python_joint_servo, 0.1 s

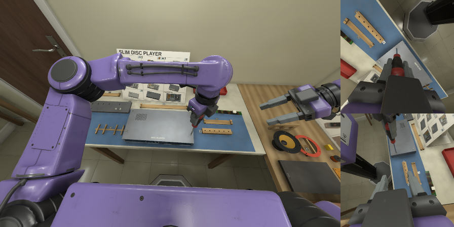R joints 127 101 75 116 -6 -115 -24, 362 -332 259, 3 70 -71, 100 -3 0, 55. L joints 110 4 91 95 -34 -111 -14, 365 -96 205, 0 0 -100, -63 77 0, 30. Torso joints 665. Base. Head 2 55. Camera 122 3 589, 57 2 -82, 4 -100 0
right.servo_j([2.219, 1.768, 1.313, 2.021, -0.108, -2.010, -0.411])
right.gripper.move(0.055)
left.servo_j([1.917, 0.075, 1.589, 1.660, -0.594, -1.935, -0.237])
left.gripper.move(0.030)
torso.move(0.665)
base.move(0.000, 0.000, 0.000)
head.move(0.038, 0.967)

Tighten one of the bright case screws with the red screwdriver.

right.servo_j([2.219, 1.766, 1.314, 2.019, -0.106, -2.013, -0.408])
left.servo_j([1.746, 0.073, 1.733, 1.669, -0.641, -2.134, -0.845])
left.gripper.move(0.021)
torso.move(0.664)
